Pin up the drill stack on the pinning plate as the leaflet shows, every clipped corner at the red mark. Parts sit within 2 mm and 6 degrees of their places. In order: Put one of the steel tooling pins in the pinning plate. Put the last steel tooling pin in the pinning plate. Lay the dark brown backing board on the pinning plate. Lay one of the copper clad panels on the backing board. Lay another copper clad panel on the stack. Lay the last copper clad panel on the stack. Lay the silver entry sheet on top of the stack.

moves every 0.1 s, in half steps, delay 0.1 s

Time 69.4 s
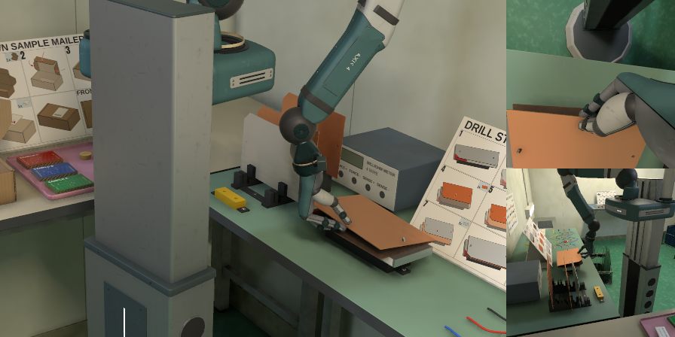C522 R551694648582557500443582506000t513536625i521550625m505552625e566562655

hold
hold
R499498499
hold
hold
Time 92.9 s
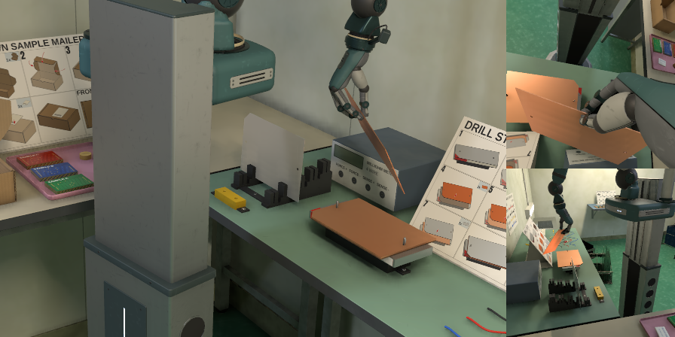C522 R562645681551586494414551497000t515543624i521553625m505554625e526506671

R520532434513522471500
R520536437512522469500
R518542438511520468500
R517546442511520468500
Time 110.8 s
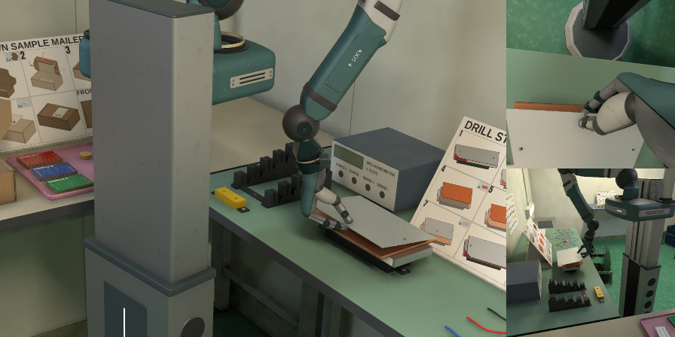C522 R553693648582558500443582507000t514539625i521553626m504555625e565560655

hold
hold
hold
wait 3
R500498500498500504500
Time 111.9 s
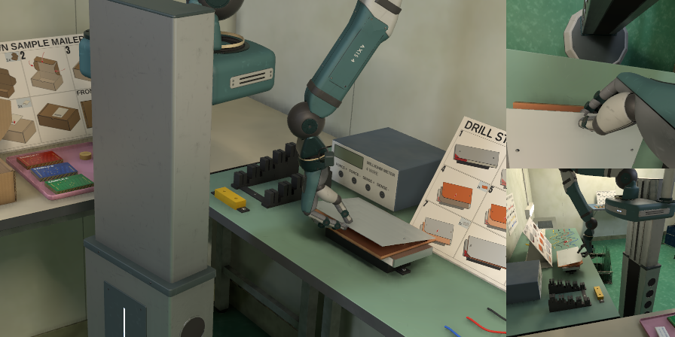C522 R552693648577564501436577504000t515539625i521553626m504555626e564554655

R499496499500500508500t500499500i500501500m500501500
R494496497500502506500t500497500i500503500m500503500
R494498497500502506500t500495500i500506500m500505500
R493500496t501494500i500508500m500506500
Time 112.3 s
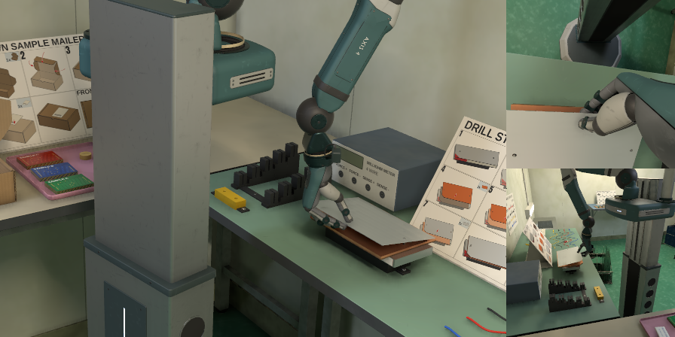C522 R552692648573568500432573504003t514537625i521554626m504557626e564552655

R492502494499502501500t501497500i500505500
R489506491
R488508490500504500500
R485504490500504500500
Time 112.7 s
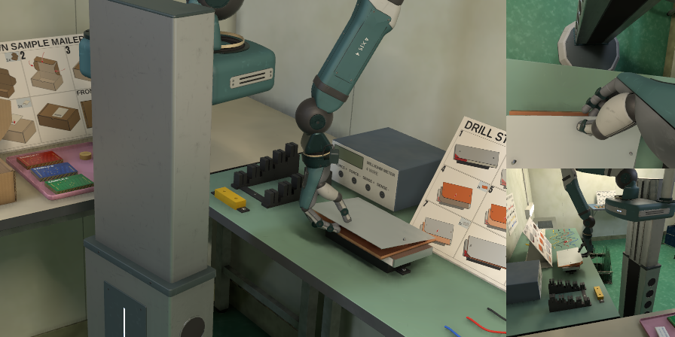C522 R550693647572570499431572504014t515533625i521561626m504563626e564553654

R482496490500504500500i500499499
R486484491500504500500m500498500
R494476494
R499482499
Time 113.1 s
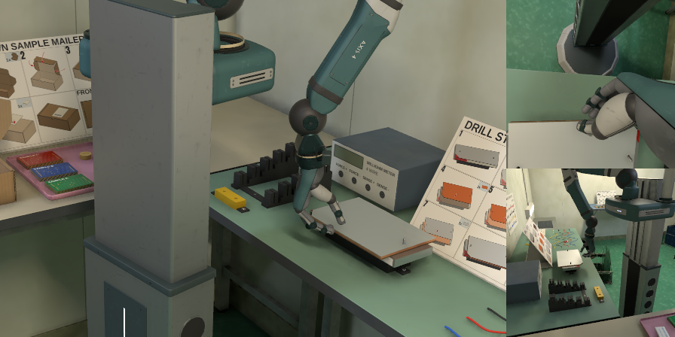C522 R547692645572570497431572506014t515533625i521560625m504563626e564553651

hold
hold
hold
R500486500500500506500t500489500i500512501m500511500
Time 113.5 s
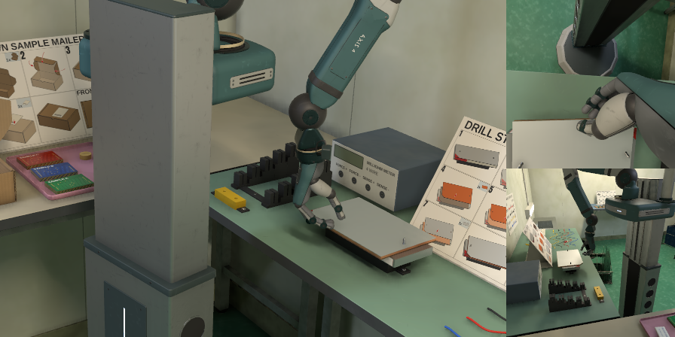C522 R547690645572570497431572507013t515533625i521560625m504561626e564551651

R501470499498500513500t500482499i500519500m500514499
R503446500499500523500m500514499
R506426500496500531500t500490500m500510500
R506416500498500535500i500503500
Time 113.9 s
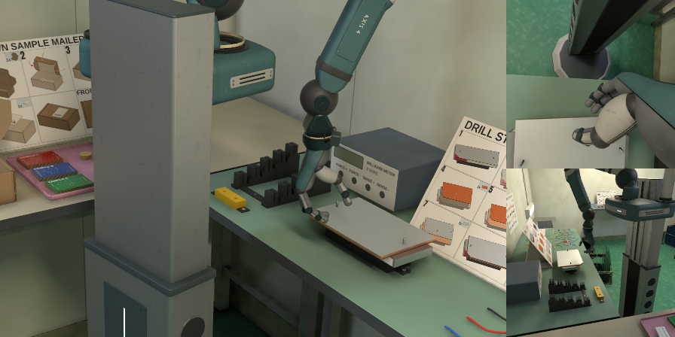C522 R547682645563578496423563506045t515517624i521578625m504575625e560540651

R506420500498500535500
R506438500498500527500
R506458500498500518500
R504480502
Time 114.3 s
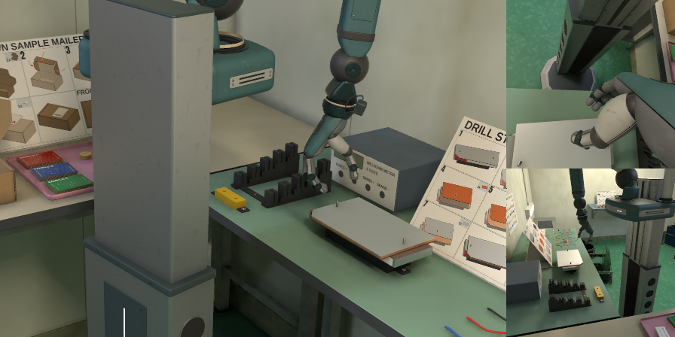C522 R547667644545589495411545505050t515514625i521579625m504579626e548520650

hold
hold
hold
hold
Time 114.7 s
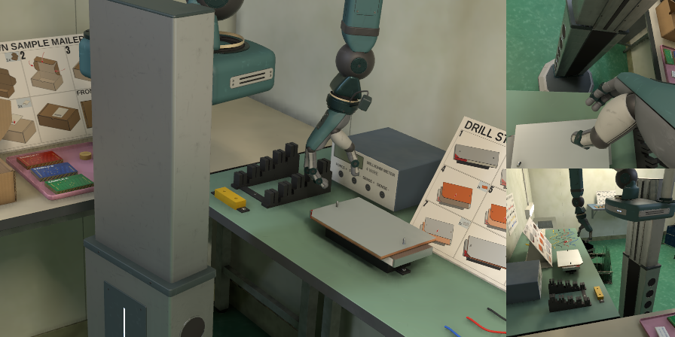C522 R547665645543590494410543505050t515514625i521579625m504579626e546518650

hold
hold
hold
hold
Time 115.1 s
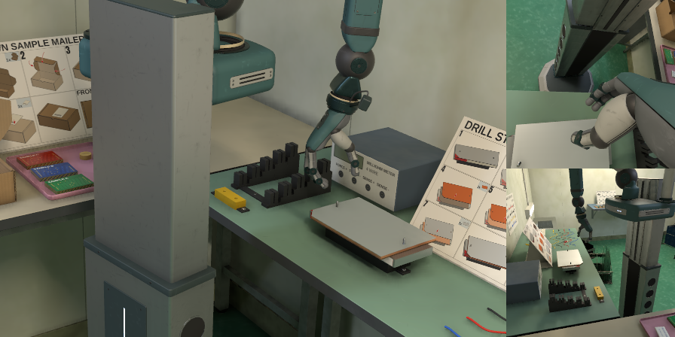C522 R547666645543590494410543505050t515514625i521579625m504579626e546518650

hold
hold
hold
hold
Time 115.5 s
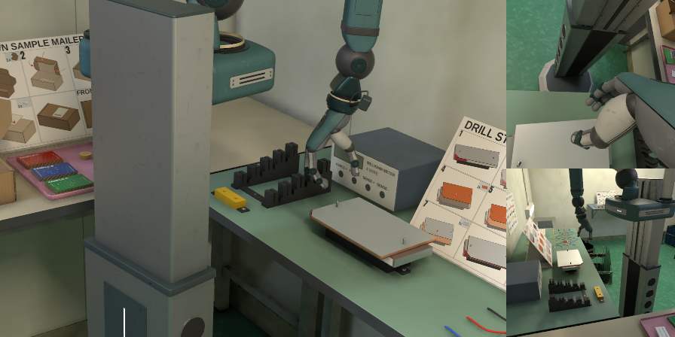C522 R547666645543590494410543505050t515514625i521579625m504579626e546518650

done
